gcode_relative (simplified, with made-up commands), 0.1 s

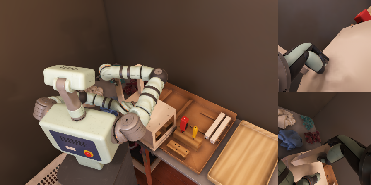R 416 26 481, 8 -9 -99, 98 19 6, 27, tips 11 20 104, 18 59 106, 5 60 105. L 452 -139 243, 36 -23 -91, -76 49 -43, 0, tips 18 -37 68, 14 -41 105, 5 -37 62. Base. Camera -495 -522 1373, 66 30 -69, 32 -94 -9

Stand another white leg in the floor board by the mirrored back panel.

T1 G91 G1 X-0.4 Y0.0 Z0.0 A-0.3 B0.2 C-10.4 S12.9
T2 M100 (index) 0.0 0.2 -1.0
